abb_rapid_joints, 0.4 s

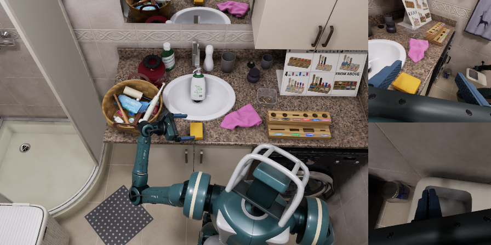R joints -18 28 8 34 -124 -3 7, 133 -622 458, 35 -49 -80, -83 -56 -2, 2. L joints -1 50 37 116 -69 86 -41, 387 330 1069, 48 -79 -38, -86 -51 -4, 110. Torso joints 367. Base. Camera -372 133 2327, 52 15 -84, 25 -97 -2
T_ROB_R: MoveAbsJ [-18.1,28.2,7.8,34.3,-124.1,-3.4,6.6], vmax, fine, tool0;
T_ROB_R: g_MoveTo 1.8;
T_ROB_L: MoveAbsJ [-1.1,49.6,37.3,116.4,-68.8,85.6,-41.4], vmax, fine, tool0;
T_ROB_L: g_MoveTo 110.0;
Set_torso [367.4];
Set_base [0.0,0.0,0.0];

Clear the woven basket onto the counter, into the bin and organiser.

T_ROB_R: MoveAbsJ [-18.0,27.7,9.6,34.5,-124.4,-2.9,5.4], vmax, fine, tool0;
T_ROB_R: g_MoveTo 45.4;
Set_base [0.1,0.2,0.0];
